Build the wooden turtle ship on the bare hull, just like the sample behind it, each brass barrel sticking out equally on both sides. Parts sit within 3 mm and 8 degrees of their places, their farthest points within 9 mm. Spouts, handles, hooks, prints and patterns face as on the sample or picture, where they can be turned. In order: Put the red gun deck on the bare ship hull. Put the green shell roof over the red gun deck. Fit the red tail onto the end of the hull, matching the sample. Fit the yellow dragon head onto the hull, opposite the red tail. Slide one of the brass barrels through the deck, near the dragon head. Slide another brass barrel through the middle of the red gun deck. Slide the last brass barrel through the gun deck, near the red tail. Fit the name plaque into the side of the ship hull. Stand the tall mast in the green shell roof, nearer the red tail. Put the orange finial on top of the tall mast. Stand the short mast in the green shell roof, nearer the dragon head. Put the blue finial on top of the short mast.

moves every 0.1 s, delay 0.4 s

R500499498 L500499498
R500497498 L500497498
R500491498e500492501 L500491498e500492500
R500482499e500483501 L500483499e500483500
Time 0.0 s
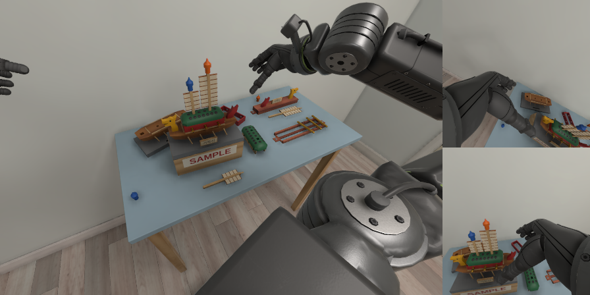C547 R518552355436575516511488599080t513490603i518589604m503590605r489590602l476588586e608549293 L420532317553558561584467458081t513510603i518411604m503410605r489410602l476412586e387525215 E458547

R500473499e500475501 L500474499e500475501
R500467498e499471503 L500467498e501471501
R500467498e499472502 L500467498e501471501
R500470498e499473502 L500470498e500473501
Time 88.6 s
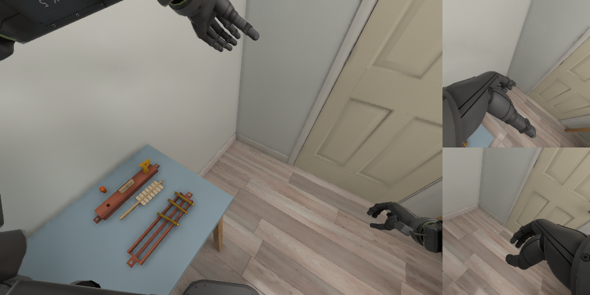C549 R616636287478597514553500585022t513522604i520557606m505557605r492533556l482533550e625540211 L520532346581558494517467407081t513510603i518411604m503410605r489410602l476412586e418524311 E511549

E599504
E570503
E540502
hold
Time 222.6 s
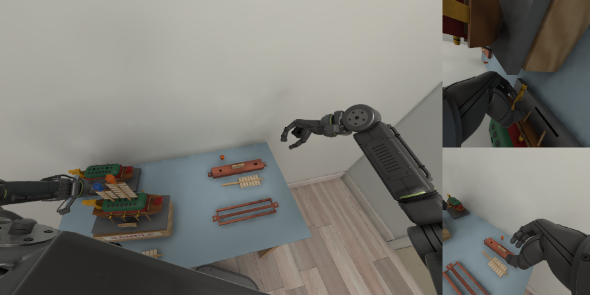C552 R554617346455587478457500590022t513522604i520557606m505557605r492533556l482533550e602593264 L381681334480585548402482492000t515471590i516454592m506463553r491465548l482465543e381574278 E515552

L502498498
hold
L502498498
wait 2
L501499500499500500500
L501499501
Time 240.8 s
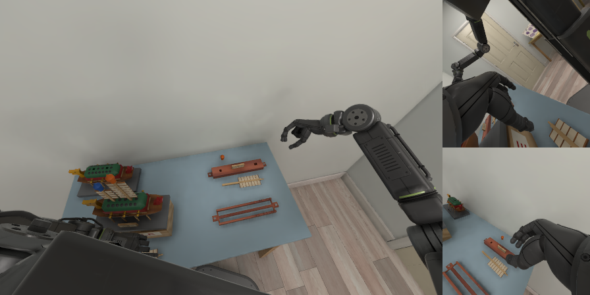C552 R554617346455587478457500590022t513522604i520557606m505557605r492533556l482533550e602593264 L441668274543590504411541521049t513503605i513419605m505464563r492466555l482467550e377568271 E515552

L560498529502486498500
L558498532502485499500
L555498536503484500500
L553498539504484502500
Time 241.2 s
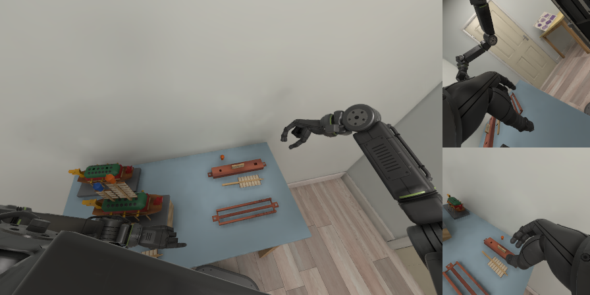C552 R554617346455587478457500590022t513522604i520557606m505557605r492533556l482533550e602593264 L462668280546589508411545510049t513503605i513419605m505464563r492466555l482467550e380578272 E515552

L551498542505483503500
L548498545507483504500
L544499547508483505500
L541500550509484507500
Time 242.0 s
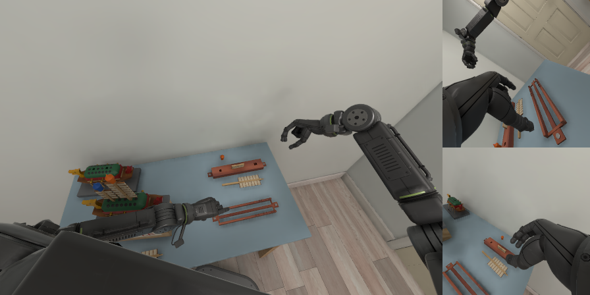C552 R554617346455587478457500590022t513522604i520557606m505557605r492533556l482533550e602593264 L497668307536588531411543483049t513503605i513419605m505464563r492466555l482467550e396606265 E515552

L529505557514493517500
L526506556514495519500
L522507553514498520500
L519508549514500521500
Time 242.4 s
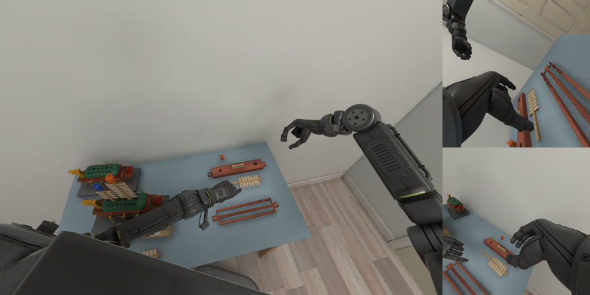C552 R554617346455587478457500590022t513522604i520557606m505557605r492533556l482533550e602593264 L507668324523587543410536475049t513503605i513419605m505464563r492466555l482467550e415620262 E515552

L515510545513502521500
L511514541512503519500
L507517536510503515500
L503518526506502510500
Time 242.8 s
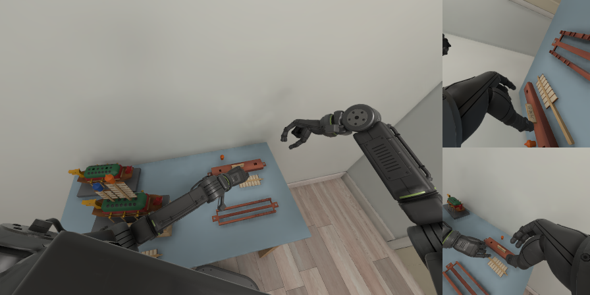C552 R554617346455587478457500590022t513522604i520557606m505557605r492533556l482533550e602593264 L516671345500581558405519474049t513503605i513419605m505464563r492466555l482467550e433625269 E515552

L500517517
L498512508
hold
hold
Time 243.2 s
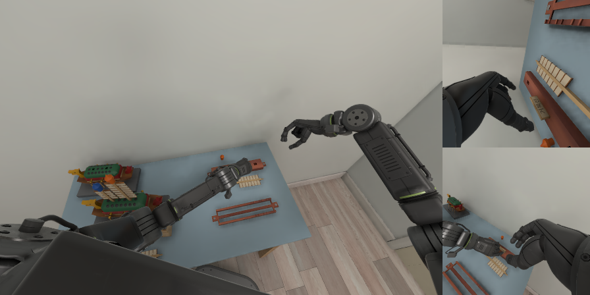C552 R554617346455587478457500590022t513522604i520557606m505557605r492533556l482533550e601593263 L520675359487572568402503478049t513503605i513419605m505464563r492466555l482467550e446623278 E515552

hold
hold
hold
hold
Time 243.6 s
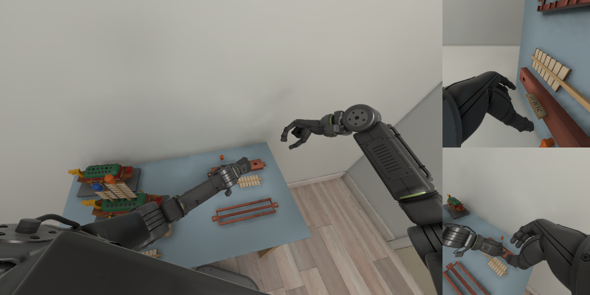C552 R554617346455587478457500590022t513522604i520557606m505557605r492533556l482533550e602593263 L520679362485571569402500479049t513503605i513419605m505464563r492466555l482467550e451622281 E515552

L498500500
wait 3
L498503501
L498507504
L497512508
L497515510
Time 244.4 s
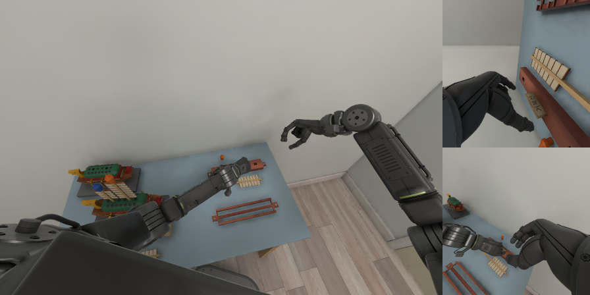C552 R554617346455587478457500590022t513522604i520557606m505557605r492533556l482533550e602593263 L520679362485571569402500479049t513503605i513419605m505464563r492466555l482467550e451622281 E515552

L497516510
L498515508
L498512507
L498509505
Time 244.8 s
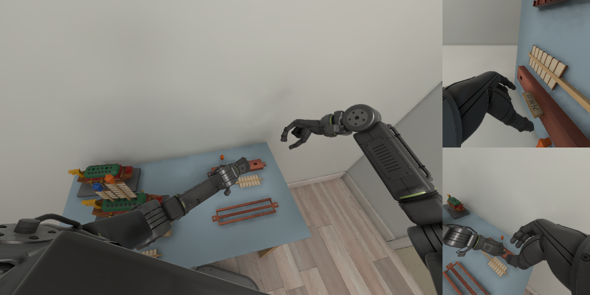C552 R554617346455587478457500590022t513522604i520557606m505557605r492533556l482533550e602593263 L519682364485571569402500479049t513503605i513419605m505464563r492466555l482467550e452622282 E515552

L498506502
hold
hold
hold
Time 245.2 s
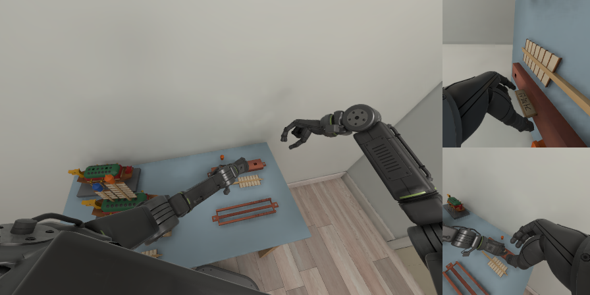C552 R554617346455587478457500590022t513522604i520557606m505557605r492533556l482533550e602593263 L519686367485571569402500479049t513503605i513419605m505464563r492466555l482467550e457620285 E515552

hold
Lt500496500i500505500
L500499499
Lt500496500i500505500
Lt500497500i500504500
Lt500497500i500505500
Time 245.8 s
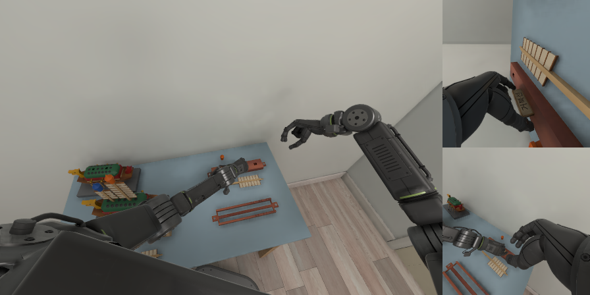C552 R554617346455587478457500590022t513522604i520557606m505557605r492533556l482533550e602593263 L518688367485571569402500479049t513503605i513419605m505464563r492466555l482467550e458619285 E515552

Lt500497500i500505500
Lt500501500i500501500
Lt500495500i500506500m500500499l501500499
L499497499t500489500i501511500m500500497r500500497l501500498
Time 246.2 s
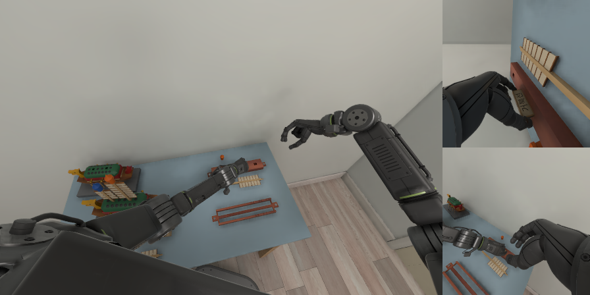C552 R554617346455587478457500590022t513522604i520557606m505557605r492533556l482533550e602593263 L519688367485571569402500479042t513498605i513425605m505464563r492466555l482467550e458619285 E515552

L499493499t500486500i501514500
L499489499m500500497l500500498
L499485499t500486500i501515499m500500497r500500498l500500498
L499484499r500500498
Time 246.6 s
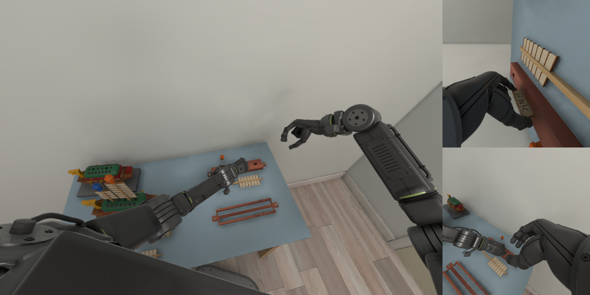C552 R554617346455587478457500590022t513522604i520557606m505557605r492533556l482533550e602593263 L519688367485571569402500479039t513497605i512427605m505464562r492466555l482467550e458619285 E515552

L499483499i501514499m500500497r500500498l501499498
L499486499
L499491499t501485499m500500497r500500498l500500498
hold
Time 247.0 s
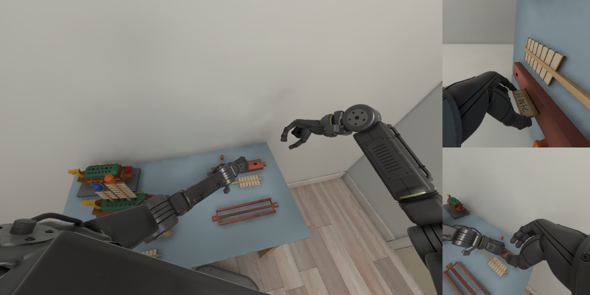C552 R554617346455587478457500590022t513522604i520557606m505557605r492533556l482533550e602593263 L519685367485571569402500479038t512497605i513428606m505463558r492466552l482467547e456620285 E515552

hold
Lm500499498r500499498l500499499
hold
L499499498
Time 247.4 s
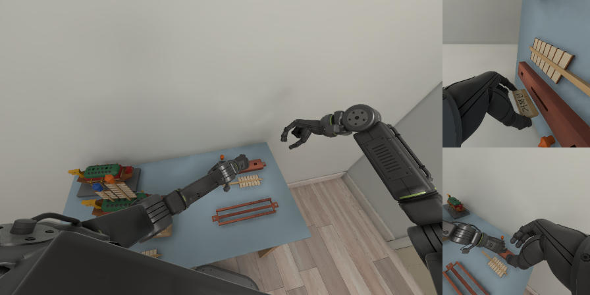C552 R554617346455587478457500590022t513522604i520557606m505557605r492533556l482533550e602593263 L519681367485571569402500479038t512497605i513428606m505463555r492466550l482466545e453620286 E515552

L498499493
L497498485501499500500
L495496473501500500500r499499499l500499499
L492494462501501499500
L490491451501505499500
L488489444501508499500
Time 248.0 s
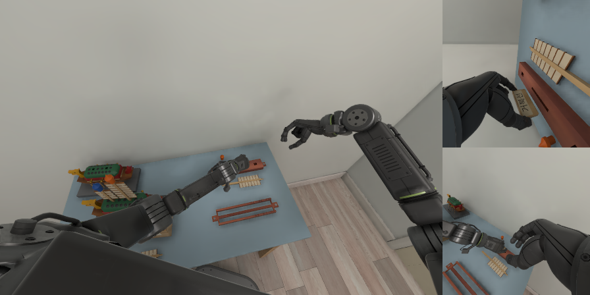C552 R554617346455587478457500590022t513522604i520557606m505557605r492533556l482533550e602593263 L519681367485571569402500479039t512497604i513428605m505462553r492465548l482466544e452620285 E515552

L487488439499512499500
L486487437496515500500
L486485438492517501500
L486483439489518503500
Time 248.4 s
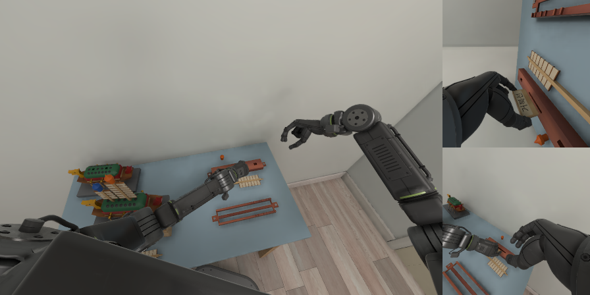C552 R554617346455587478457500590022t513522604i520557606m505557605r492533556l482533550e601593263 L517679356486570570402501480039t512497604i513428605m505462553r491464547l482465543e445624277 E515552

L487480440486517505500
L488476441484516507500
L488472443483515508500
L489470445483514509500t502486500
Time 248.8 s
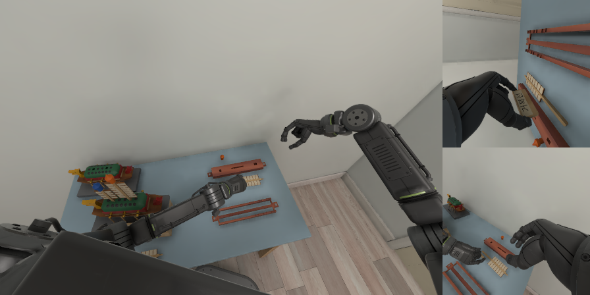C552 R554617346455587478457500590022t513522604i520557606m505557605r492533556l482533550e602593264 L513675337497572569400500495039t512497604i513428605m505462553r491464547l482465543e429624270 E515552

L490471451485513509500
L492473458487511509500
L494479468490509507500
L496484477492506505500
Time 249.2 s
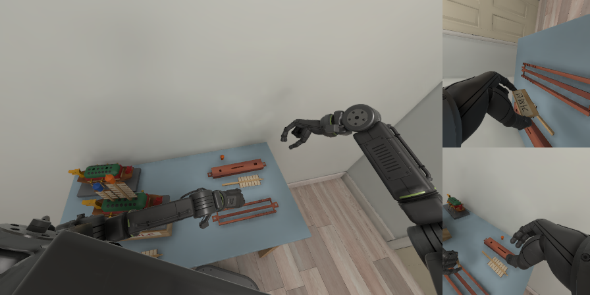C552 R554617346455587478457500590022t513522604i520557606m505557605r492533556l482533550e602593264 L510668317503582557401495513039t512497604i513428605m505462553r491464547l482465543e416617274 E515552

L497491486495504503500
hold
hold
hold
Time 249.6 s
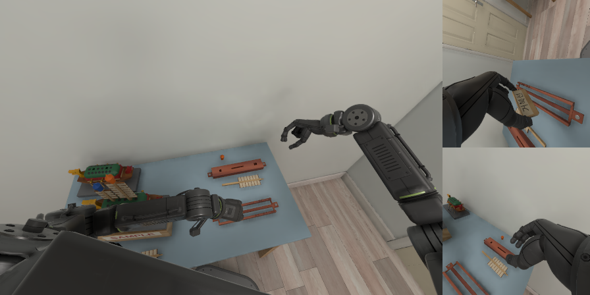C552 R554617346455587478457500590022t513522604i520557606m505557605r492533556l482533550e602593264 L507660304502589545404489526039t514497605i513428606m505462553r491464547l482465543e412613278 E515552

hold
hold
hold
L501500500
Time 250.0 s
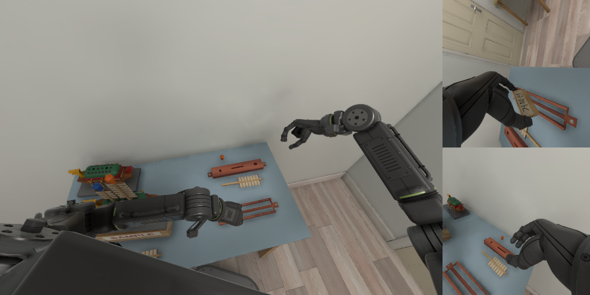C552 R554617346455587478457500590022t513522604i520557606m505557605r492533556l482533550e602593264 L506657299501592540406487531039t514497605i513428606m505462553r491464547l482465543e412612280 E515552

Lt500485500
hold
L500499499
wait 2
B499503504
B496513517
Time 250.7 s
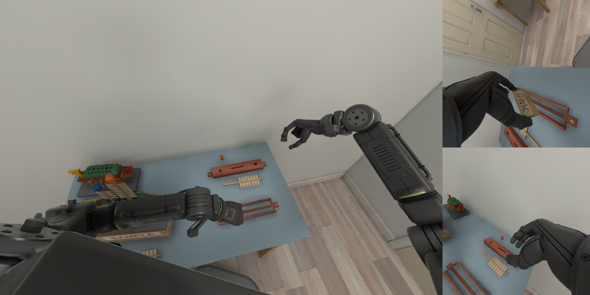C552 R554617346455587478457500590022t513522604i520557606m505557605r492533556l482533550e602593264 L506657300500592540406487531039t513497605i513428605m505462553r491464547l482465543e412612280 E515552

B490526535
B485538551
B482546561
B481550565
B482548563
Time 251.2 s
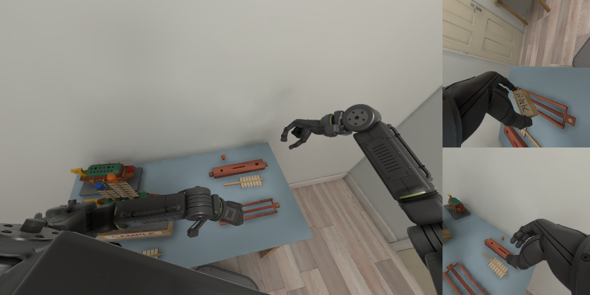C552 R553617346454586479457500590022t513522604i520557606m505557605r492533556l482533550e599593264 L506657300500592540406487531039t513497605i513428605m505462553r491464547l482465543e410612280 E515552

B484541555
B488531541
B493518524
Lt499485500 B498508512
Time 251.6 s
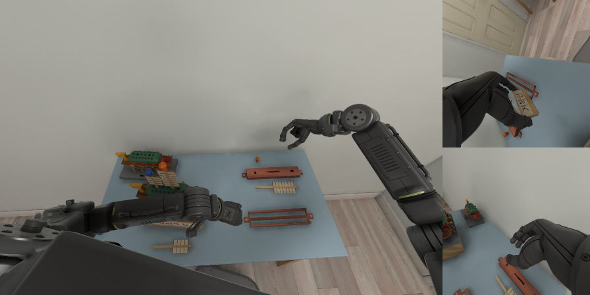C552 R553617346455587478457501590022t513522604i520557606m505557605r492533556l482533550e602593263 L506657299501592539406488531039t513497605i513428605m505462553r491464547l482465543e412612279 E515552

B500511516
B500524531
B499538548
B498548560
